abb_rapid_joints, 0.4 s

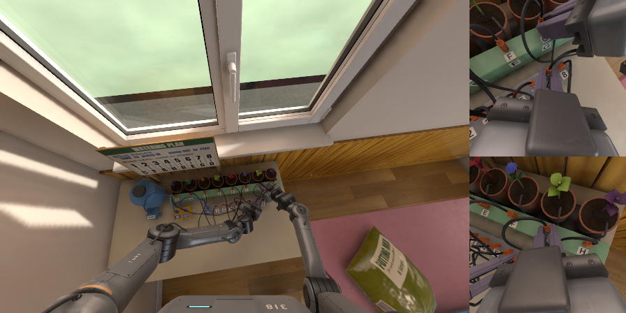R joints -8 3 4 74 -34 -26 -14, 440 -163 85, 54 43 -73, 62 -79 -1, 11. L joints 24 4 -102 62 23 -37 56, 351 -124 76, 58 -36 -73, -53 -85 0, 10. Torso joints 767. Base. Head 0 66. Camera 220 0 1017, 41 0 -91, 0 -100 0
T_ROB_R: MoveAbsJ [-8.5,3.1,3.8,74.2,-33.7,-25.6,-14.1], vmax, fine, tool0;
T_ROB_R: g_MoveTo 11.3;
T_ROB_L: MoveAbsJ [23.7,3.7,-101.6,62.1,23.1,-37.3,56.5], vmax, fine, tool0;
T_ROB_L: g_MoveTo 10.5;
Set_torso [766.5];
Set_base [0.0,0.0,0.0];
Set_head [0.0,66.1];

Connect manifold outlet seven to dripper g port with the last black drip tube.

T_ROB_R: MoveAbsJ [-8.0,2.8,2.5,71.5,-30.8,-27.6,-15.1], vmax, fine, tool0;
T_ROB_R: g_MoveTo 0.0;
T_ROB_L: MoveAbsJ [23.6,4.0,-101.7,62.9,23.3,-37.8,56.3], vmax, fine, tool0;
T_ROB_L: g_MoveTo 0.3;
Set_torso [764.6];
Set_base [0.1,0.1,0.0];
